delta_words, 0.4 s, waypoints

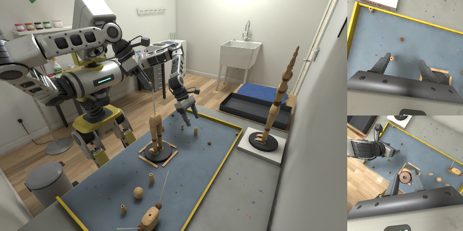R -102 257 613, 49 87 7, 16 -1 -99, 32. L 91 500 713, 41 87 -29, -58 0 -82, 75. Base. Camera 643, -1 55 83, 100 2 0

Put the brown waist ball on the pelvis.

R right 11 down 1 away 1 close 32 L right 0 B500500500
